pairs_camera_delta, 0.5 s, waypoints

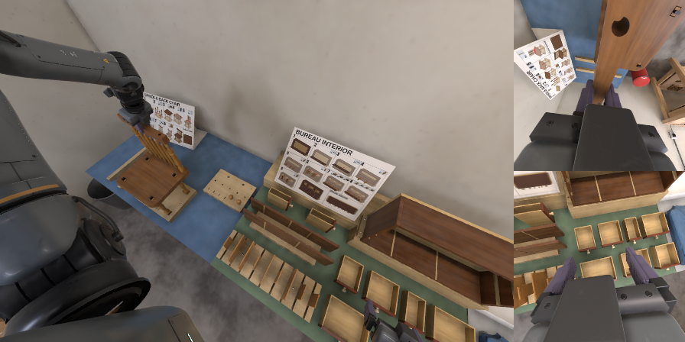R 352 396 471, 45 11 89, 81 38 -45, 94. L -470 -184 740, -31 35 88, -52 72 -47, 24. Base. Head 46 57. Camera 997, 0 -54 -84

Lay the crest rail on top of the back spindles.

R: position x=+0 y=+0 z=+0 | L: position x=+0 y=+5 z=+9 grip=-24 | base forward=+0 left=+0 turn_left=+0.0 | head pan=+0.1 tilt=+0.0
